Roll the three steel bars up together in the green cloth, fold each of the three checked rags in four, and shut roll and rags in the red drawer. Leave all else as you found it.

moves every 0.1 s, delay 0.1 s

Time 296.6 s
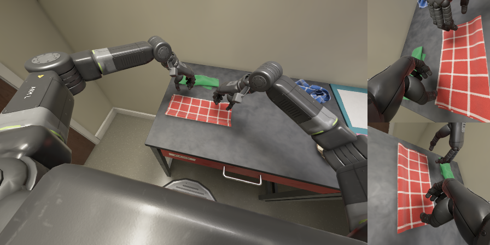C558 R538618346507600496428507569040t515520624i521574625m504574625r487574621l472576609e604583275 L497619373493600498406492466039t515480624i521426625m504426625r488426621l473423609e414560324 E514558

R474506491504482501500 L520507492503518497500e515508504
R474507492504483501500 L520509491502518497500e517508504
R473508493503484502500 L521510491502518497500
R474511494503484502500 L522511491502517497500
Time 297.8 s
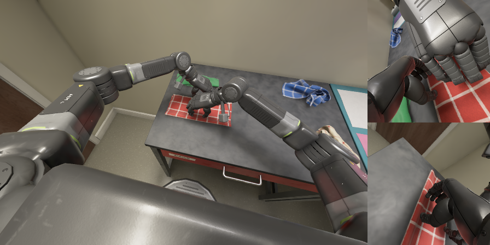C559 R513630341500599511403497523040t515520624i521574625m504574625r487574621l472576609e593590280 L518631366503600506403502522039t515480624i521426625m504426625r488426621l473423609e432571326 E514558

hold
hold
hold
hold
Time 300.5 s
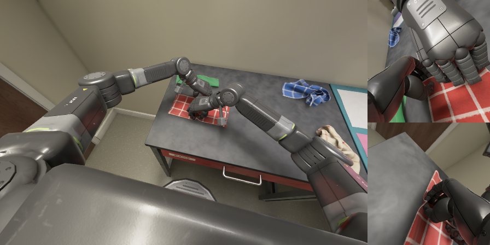C558 R513636342499599511403496523008t516541620i521562623m504565624r487566621l472568609e591593279 L519636366505600506403503522008t517459620i521437623m504434624r488434621l472432609e434575326 E514558

Rt500504499i500495499m500497500 Lt500496499i500505499m500504500
Rm500498500r500497500l501497500 Li500505499m500504500r500504500l500504500
R501501499500500500500t501506499i500494500m500497500r500497500l501497500 L499502499500500500500t500495499i500505499
Rt501505499i500495499 Lt500496499r500503500
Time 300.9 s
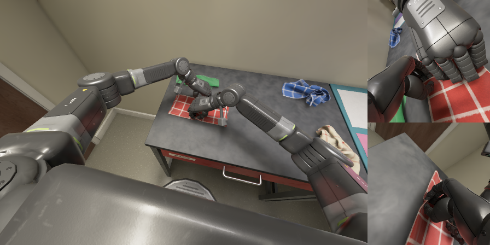C558 R512636342497599511403495523004t516542620i521559623m504562624r487561621l472563609e591593278 L519636366506600506403504522003t517458620i521441623m504438624r488439621l472437609e433575325 E514558

Rt501506498i500494499m500497500r500497500l500498500 Lt500494498i500506499m500503499l500502500
R501502498500500500500t501507498i499493498m500497500r500497500l500497500 L499502499500500500500t500493498m500504499r500503500l500502500
Li499506498l500502500
R501502498500500501500t501508497i500493498m500497499r500497500 L499502499499500499500t500492497i499507498l500502500
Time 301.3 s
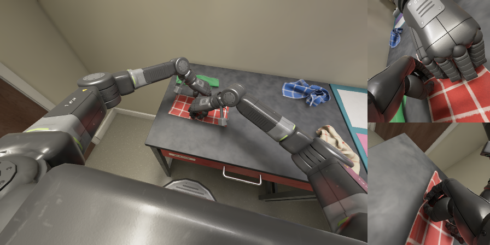C558 R513636342497599512403494523001t516542621i521558624m504559624r487559622l473560609e592593278 L519636366507600506403505522002t517458621i521442624m504440624r487442621l472440609e433575325 E514558

R501502499t501509497i500492498l500498500 Lt500491497m500504499r500502500
Rm500497499
R501502499500500500500r500498500 Li500507498l500501500
Rt501510496i500491497 L499503499500500500500i500508498m500504499r500502500l500502500
R501503499500500501500m501497499r501498499l500499500 L499503499500500499500t501491497
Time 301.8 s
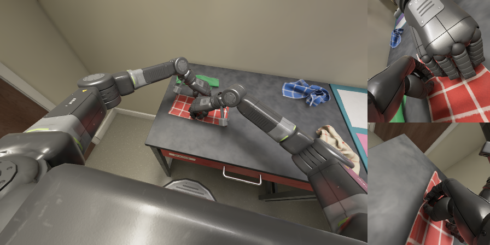C558 R513636342496599512403493523001t516542621i521558624m504558624r487557622l473557609e592594278 L519636366508600505403506522001t516457621i521442624m504441624r487444622l472442609e433576325 E514558

hold
Lt501490496i500509497m500504498
Rm500497499r500498500 Lr500501500l500501500
Lt500489496m501505498
hold
Ri499491497 Li499509497
Lr500501500
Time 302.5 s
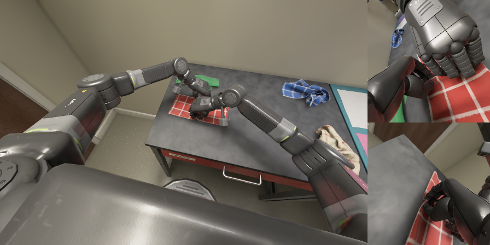C558 R513636342494599512403492523000t516542621i521558624m504558624r487556622l473556609e592594278 L519636366509599505403507522000t517457621i521442625m504442625r487445622l472444609e432576325 E514558

hold
Rt501511496 Lr500501500
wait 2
R501499499m500496499 L499500499
R501495499r500498499l500499500 L499496499
R501489499500500499500i499490497 L500490499
R500484499 L500484499i499510497r500501500e497489504
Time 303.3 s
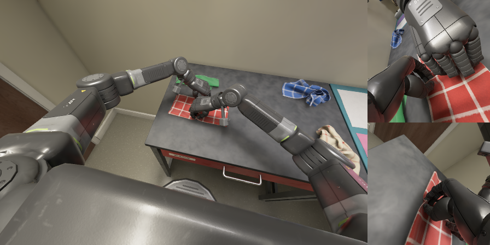C558 R513635342495599512403492523000t516542622i521558625m504557624r487555622l472556609e592594277 L518635366508600505403507522000t517457622i521442625m505442624r487446622l472444609e432576325 E514558

R499480498t501512496r500498500 L500480499l500501500
R500481498i500489496l500499500 L499480499501500501500
R500480498500500499500m500496498 L500480498t501488495m500505498
R500481499t501513495r500498499 L500481499
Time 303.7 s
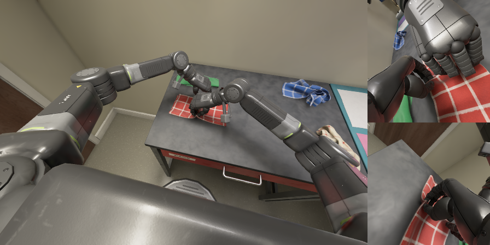C559 R513628342495599512403493523000t516542622i521558625m504557625r487554622l472555609e593591278 L518629366508600506403506522000t516458622i520443625m505442624r487447622l472445609e431572326 E514558

R500481499l500499500 L501481499
R500482499 L500481500500500501500
R500482499i499488496e502489506 L500482499r500501500
R500484498499500499500 L500484499i500510496
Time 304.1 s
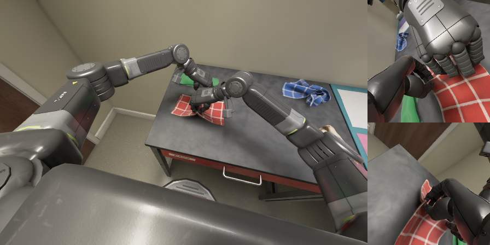C559 R513622341496599512403494523000t516542622i521558625m504556624r487554622l472554609e594589280 L518622366507600506403505522000t517458622i520443625m504443624r487447622l472445609e430568327 E514558

R500487498 L500487499
R500490499 L500490499
Rm501496499r501498500 L500494499
hold
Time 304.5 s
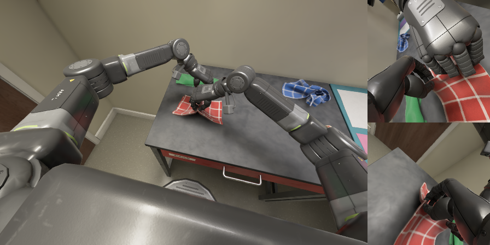C558 R513618341497599511403495523000t516542622i521558626m504556624r487553622l472554609e594586282 L518618366507600506403505522000t517458622i521443625m504443624r487448622l472445609e429566327 E514558

hold
Rt501514494m500495498
hold
hold
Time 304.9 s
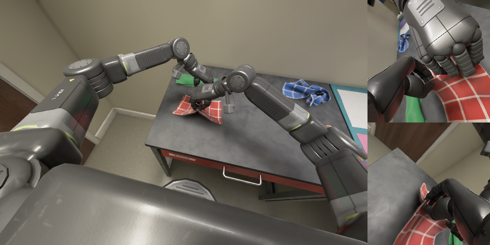C558 R513617341497599511403495523000t516542622i521558626m504556625r488553622l472554609e594585282 L518618366507600506403505522000t517458622i521443625m504443625r487448622l472445609e429566327 E514558

Rl500499500
hold
hold
hold
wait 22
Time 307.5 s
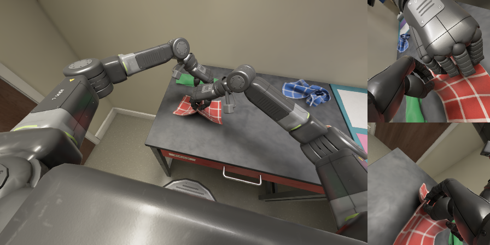C558 R513618341497599511403495523000t516542622i521558626m504556625r488553622l472553609e594585282 L518618366507600506403505522000t517458622i521443625m504443625r487448622l472445609e429566327 E514558

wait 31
R500494498 L500494499
R500488498 L500488499
R500480499 L500480499
R501477499 L501476499
R500474499 L501474499
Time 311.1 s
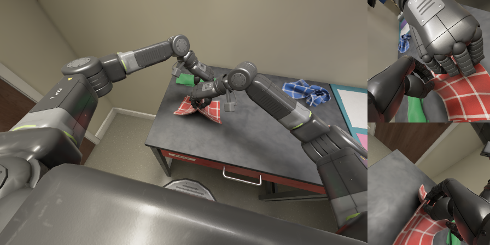C559 R513614341497599511403495523000t516542622i521558626m504556625r488553622l472553609e595584283 L518614366507600506403505522000t517458622i521443625m504443625r487448622l472445609e429564328 E514558

R500474498 L501474499e500485503
R500474498 L501474499
R501474499 L500474499
R501475499 L500475498
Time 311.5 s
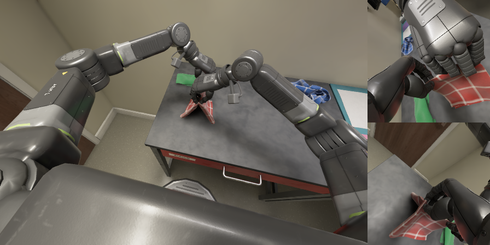C559 R513605341497599511403495523000t516542622i521558626m504556625r488553622l472553609e595580285 L519605366507600506403505522000t517458622i521443625m504443625r487448622l472445609e429559329 E514558

R500477499 L500477499
R500482498 L501482499
R500486499 L501486499
hold
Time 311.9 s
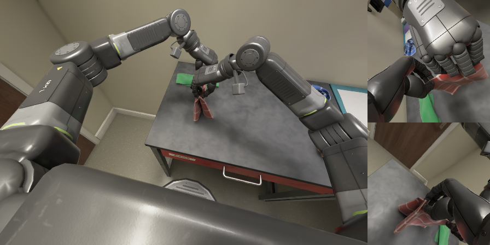C559 R513596341497599511403495523000t516542622i521558626m504556625r488553622l472553609e595576287 L519597366507600506403505522000t517458622i521443625m504443625r487448622l472445609e429556329 E514558

R500497499
L500499499
hold
hold
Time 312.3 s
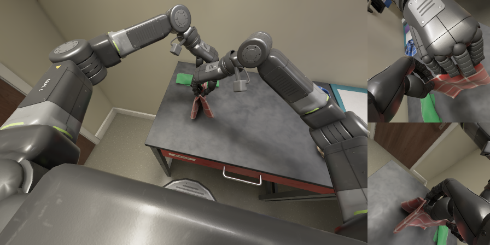C559 R513595341497599511403495523000t516542622i521558626m504556625r488553622l472553609e595575287 L519595366507600506403505522000t517458622i521443625m504443625r487448622l472445609e429555329 E514558

hold
hold
hold
hold
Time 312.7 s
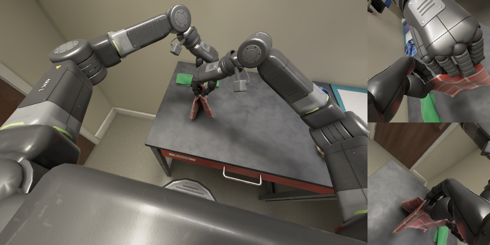C559 R513595341497599511403495523000t516542622i521558626m504556625r488553622l472553609e595575287 L519595366507600506403505522000t517458622i521443625m504443625r487448622l472445609e429555329 E514558

hold
hold
hold
hold
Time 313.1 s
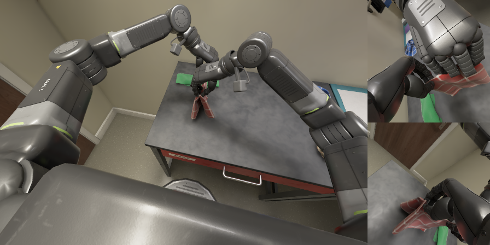C559 R513595341497599511403495523000t516542622i521558626m504556625r488553622l472553609e595575287 L519595366507600506403505522000t517458622i521443625m504443625r487448622l472445609e429555329 E514558

hold
hold
hold
hold
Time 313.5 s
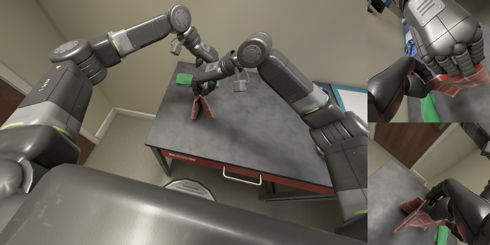C559 R513595341497599511403495523000t516542622i521558626m504556625r488553622l472553609e595575287 L519595366507600506403505522000t517458622i521443625m504443625r487448622l472445609e429555329 E514558

hold
hold
hold
hold
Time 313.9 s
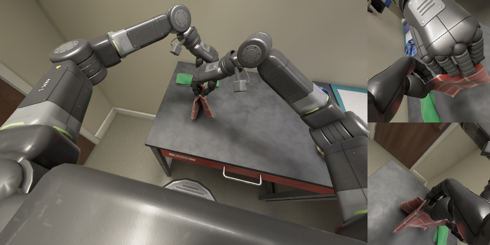C559 R513595341497599511403495523000t516542622i521558626m504556625r488553622l472553609e595575287 L519595366507600506403505522000t517458622i521443625m504443625r487448622l472445609e429555329 E514558

hold
hold
hold
hold
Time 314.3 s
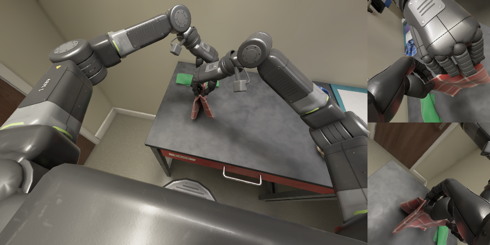C559 R513595341497599511403495523000t516542622i521558626m504556625r488553622l472553609e595575287 L519595366507600506403505522000t517458622i521443625m504443625r487448622l472445609e429555329 E514558

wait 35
R499503499 L499503499
R498508499 L497508500
R495512499 L495512501
R492513500 L492513502
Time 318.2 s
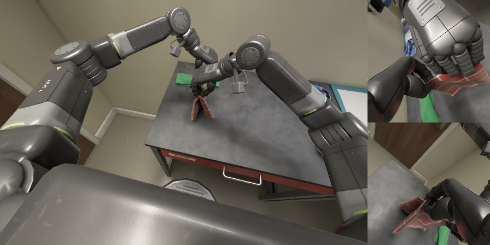C559 R513597341497599511403495523000t516542622i521558626m504556625r488553622l472553609e595576287 L518597366507600506403505522000t517458622i521443625m504443625r487448622l472445609e429556329 E514558

R488512501 L488512503500500498500
R485510502500501499500 L484511503
R482508502 L482508504499500497500
R479508503500502499500 L481507503499500497500e486504496
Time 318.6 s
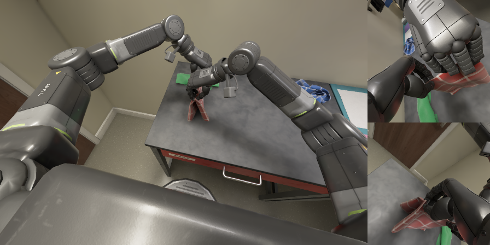C559 R508602342498599511403495524000t516542622i521558626m504556625r488553622l472553609e592578288 L514602367508599505403507522000t517458622i521443625m504443625r487448622l472445609e425559328 E514558

R480508503 L480508504499500497500
R481508503500502499500r500498499 L481508504500500497500
R482508503 L482509503
R483509503 L483509503500500498500
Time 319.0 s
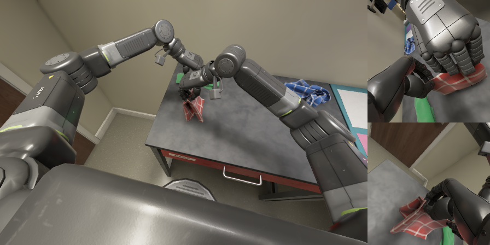C559 R501605344500599511403497526000t516542623i521558626m504556625r488553622l472553609e586579291 L507605369513599504403511522000t517458622i521443625m504443625r487448622l472445609e420561326 E514558

R483509502500501499500 L484509503499500498500
R484510502 L483510503499500497500
R484510502500502499500 L484511503
R484511502 L484511503500500498500
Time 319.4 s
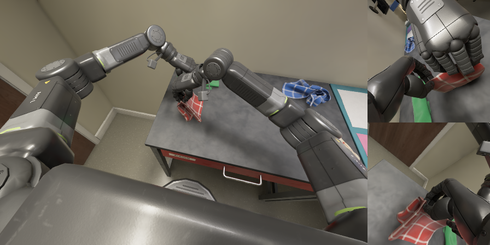C559 R495609345501599510404498527000t516542623i521558626m504556625r487553622l472553609e580580293 L500609370516599503404515522000t517458622i521443625m504443625r487448622l472445609e416564324 E514558

R485511502 L485511503500500498500
R485512502501501500500 L486512503
R486513502 L486513503499500498500
R486513502500501500500 L486513503
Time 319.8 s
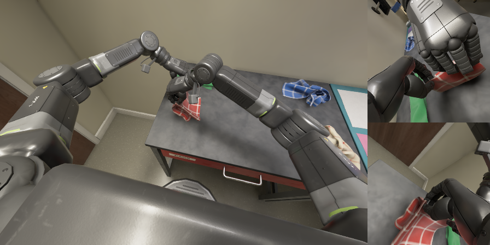C559 R489614347502599511404499528000t516542623i521558626m504556625r487553622l472553609e575582294 L495614372518598503404517522000t517458622i521443625m504443625r487448622l472445609e413567322 E514558

R487513502500501499500 L486514502500500498500
R487513502500501499500 L487513502500500498500
R487514502 L487514502
R487514502500501500500 L487513503500500498500
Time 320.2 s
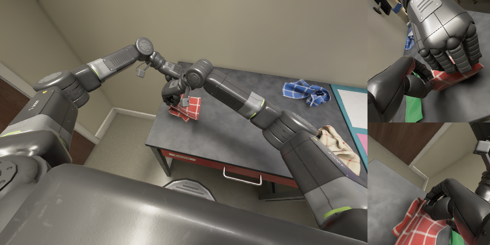C559 R484619348503599510404500529000t516542623i521558626m504556625r487553622l472553609e570583294 L489619373521598502404520522000t517458622i521443625m504443625r487448622l472445609e411570320 E514558

R487514502 L487514502500500498500e497505497
R487513501500502499500e486500502 L487514502499500498500
R487513501e488495504 L487514502499500498500
R487513502e489492506 L487514502499500498500
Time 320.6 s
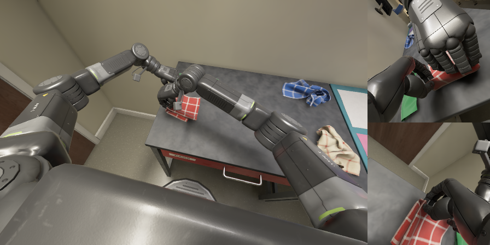C559 R479625349504599510405501531000t516542623i521558626m504556625r487553622l472553609e565585295 L484625374523597502405522522000t517458622i521443625m504443625r487448622l472445609e410573318 E514558

R488513502500501500500e489492506 L488512502500500498500
R489511502e489494505 L489511502500500498500
R492508501500501500500e491494504 L491508501
R495506500e493495503 L494506501500500499500
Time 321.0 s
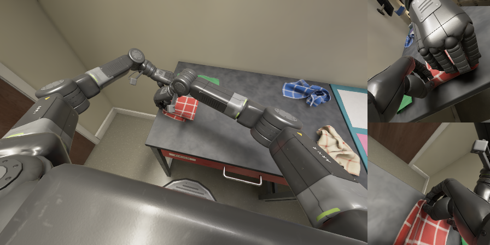C559 R474630350505599509405501532000t516542623i521558626m504556625r487553622l472553609e561582297 L480630375526597501406525522000t517458622i521443625m504443625r487448622l472445609e409575317 E514558

R497502499
hold
hold
hold
hold
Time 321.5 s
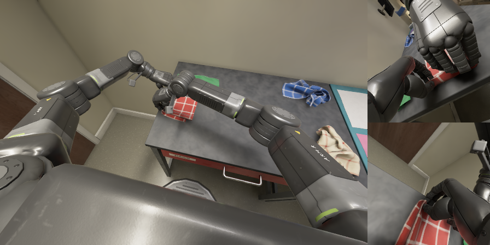C559 R473632351505599510405501532000t516542623i521558626m504556625r487553622l472553609e559581297 L479632375527596501406526522000t517458622i521443625m504443625r487448622l472445609e410576317 E514558

hold
R500499499500501498500 L500499499500500499500
R499498499500501496500e494490506 L499499500499500497500
R497498499500500493500e489484508 L498499500499500495500
R496498499500500491500 L497499500499500494500
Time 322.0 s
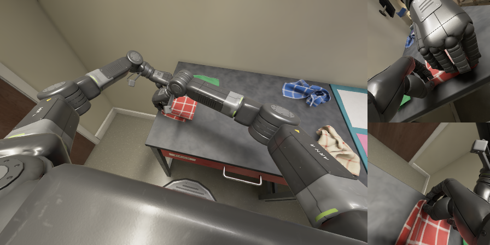C559 R473632351508599509406504533000t516542623i521558626m504556625r487553622l472553609e558580298 L478632375529596500407528522000t517458622i521443625m504443625r487448622l472445609e409576317 E514558

R496498499500500491500 L497498500499500494500
R497498498500501491500 L497498500499500493500
R497498498500501491500 L498499500498500493500
R496498499500500490500e478486504 L498499501498500493500
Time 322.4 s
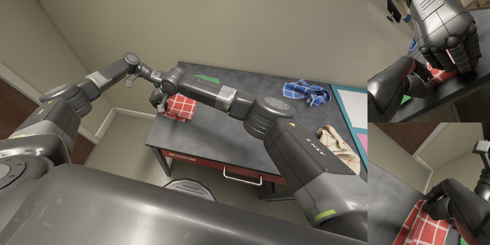C559 R472631351519598509407515533000t516542623i521558626m504556625r487553622l472553609e553575300 L477631376537593499409536521000t517458622i521443625m504443625r487448622l472445609e410578316 E514558

R496498499500500490500 L498499501498500494500
R496498499500500490500 L498498501499499493500
R496498498500501491500i499488496 L498499500499500493500
R496498498500500491500e477497498 L498499500499500493500
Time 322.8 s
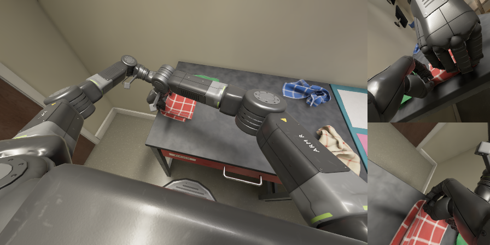C559 R471631351532594509410527533000t516542623i521558626m504556625r487553622l472553609e546570301 L476631376545589497413545520000t517458622i521443625m504443625r487448622l472445609e411580316 E514558

R496498498501500491500 L498498500499500494500
R496499498500500491500t501515494 L498498500499500494500
R496498498500500492500 L498498500498500494500
R498498498500500494500i500488495 L499499501498500494500
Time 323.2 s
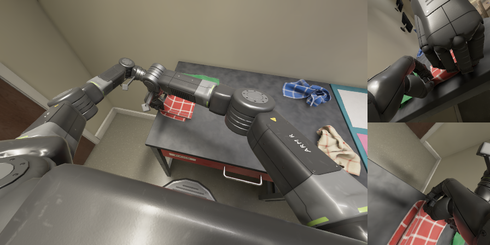C559 R470631351542590509414537534000t516541623i521557626m504555625r487554622l472553609e538568301 L475631376552585495417552519000t517458622i521443625m504443625r487448622l472445609e413582315 E514558

L499499501499500495500
L500499500
Ri499489496 L501499499500500498500
L501499499
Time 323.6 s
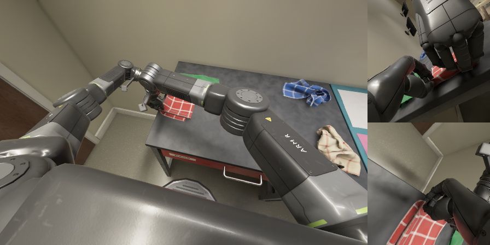C559 R469631351546588509415541534000t516541623i522556625m504555625r487554623l472553609e534567300 L475631376557582494420557519000t517458622i521443625m504443625r487448622l472445609e415583316 E514558

hold
hold
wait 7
R501498497 L501498499500499501500
R501498497500500501500t501511496i499493497m500499499r500500499l500503501 L502498499500499502500t500493497i499506498m500502499r500497500l500497500
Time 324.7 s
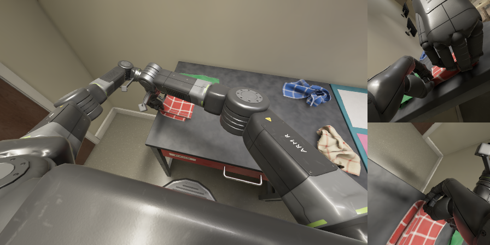C559 R469631351546588509415541534000t516541623i522556625m504555625r487554623l472553609e534567300 L475631376558582494420558519000t517458622i521443625m504443625r487448622l472445609e416584316 E514558

R502498497500500502500t500497499i499503499m500507500r500508500l499509501 L502499499501500503500t499505500i500497499m500495500r500489500l499490500
R502499497500500503500t499485501i499512500m500513501r500515499l500517500 L503499499501500503500t498516502i500489500m500489500r500483500l500486500
R503499498500499503500t500482502i500513501m500513501l500512500 L502498499501500503500t498518503i500487501m500488501r500489499
R503499499500499503500i500511501r500509499l501508500 L502499498t499515502r500491500l501491500
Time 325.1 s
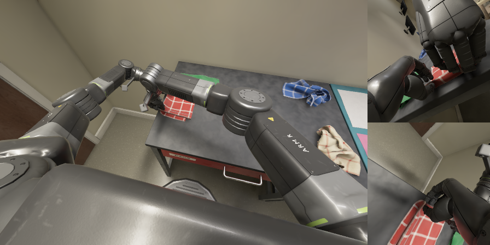C559 R470631351544589509414539534015t515534623i521563625m504564625r487564622l472565610e536568300 L475631377555583494419555519015t516466623i521437625m504435625r487435622l472434610e415583316 E514558

R503499499500499503500t500494501i500504500l501505500 L502499498501500503500t500507501r500496500
R503499498500499503500 L502499498501500503500t500502500i500499500
R503499498501499503500 L502498498501500503500
L502498498501500502500
